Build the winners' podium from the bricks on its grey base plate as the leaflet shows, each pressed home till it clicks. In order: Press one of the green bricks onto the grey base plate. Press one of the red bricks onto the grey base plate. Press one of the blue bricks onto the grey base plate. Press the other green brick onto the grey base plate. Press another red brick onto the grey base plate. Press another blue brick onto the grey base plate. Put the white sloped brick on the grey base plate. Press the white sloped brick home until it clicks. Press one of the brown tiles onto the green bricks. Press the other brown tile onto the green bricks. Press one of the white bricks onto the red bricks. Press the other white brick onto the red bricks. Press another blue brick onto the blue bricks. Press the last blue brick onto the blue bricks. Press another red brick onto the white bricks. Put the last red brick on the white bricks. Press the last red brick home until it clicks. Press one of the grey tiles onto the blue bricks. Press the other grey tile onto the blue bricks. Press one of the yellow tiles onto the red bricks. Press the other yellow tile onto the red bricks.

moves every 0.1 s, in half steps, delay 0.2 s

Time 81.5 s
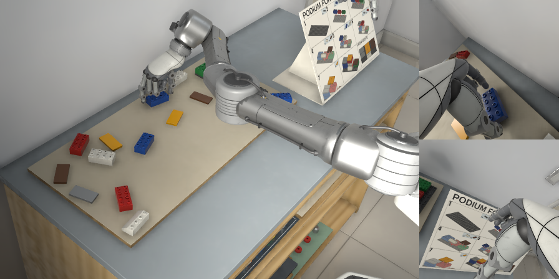C542 R625669596500600500446500584104t509490633i525612635m507613635r489613631e717653589 L483735560500600500578500562049t511494634i516404635m507453580r489457571e535682492

Lt501495500i500506500
Lt501495500i500506500
hold
Lt500495500i501505500
Lt500489500i501511500m500500497r500500497
Lt501484499i502516499
Lt500484499i501516498m500500496r500500497
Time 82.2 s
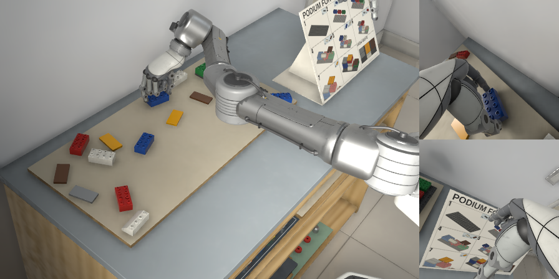C542 R625669596500600500446500584104t509490633i525612635m507613635r489613631e717653589 L483735560500600500578500562039t512488634i516412635m507453579r489457571e535682492

L503486497500504500500t501484499i501516498m500500497r500500497
L506464498500510500500t501484498m500500497r500500497
L522448502500520500500t501483498m500500497r500500497
L550446509500532500500t501485498i501514498m500500497r500499497
L574458515500542500500t500490498i501510498m500500497r500499497
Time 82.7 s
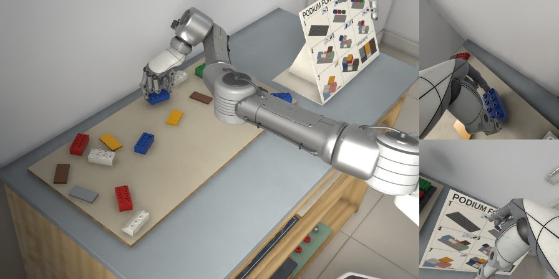C542 R624669596500600500446500584104t509490633i525612635m507613635r489613631e717653589 L485728561500600499583500556018t515474633i517427634m507453574r489457565e532679489

L586474519499546498500t499508502i499495502m500500507r500500507e483488477
L558490512499530498500t498508502i498494502e493496488
Lt499504502i498497502e501500504
Lt501496500
Lt501494500i500504500
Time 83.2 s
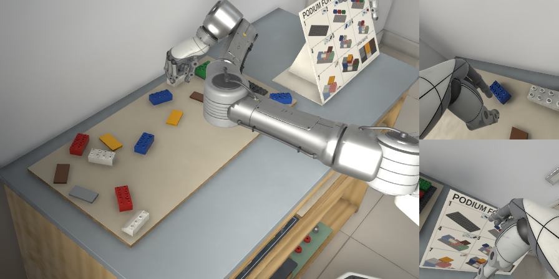C542 R625669596500600500446500584104t509490633i525612635m507613635r489613631e717653589 L500722564499600499595501530019t514475634i516427635m507453579r489457571e528677482

Lt501495500i501505500m500500501
Li501505500
Lt500497500i500505500
Lt500497500i500505500
Lt500497500i500505500
